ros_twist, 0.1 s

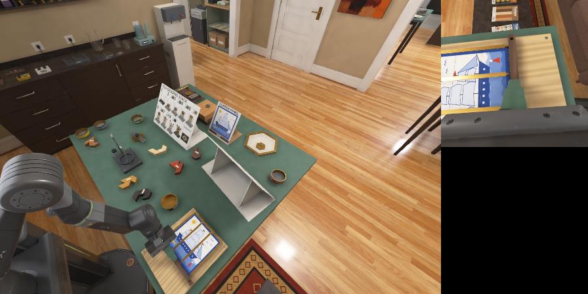R 262 489 866, 61 7 -79, 10 -99 -1, 0. Base. Camera 529 542 1728, -54 41 -73, 61 79 -1

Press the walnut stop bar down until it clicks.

twist: {linear: {x: -0.001, y: -0.005, z: 0.015}, angular: {x: 0.01, y: 0.05, z: 0.00}}
gripper: {position: 0.000}
cmd_vel: {linear: {x: 0.000, y: 0.000}, angular: {z: 0.00}}
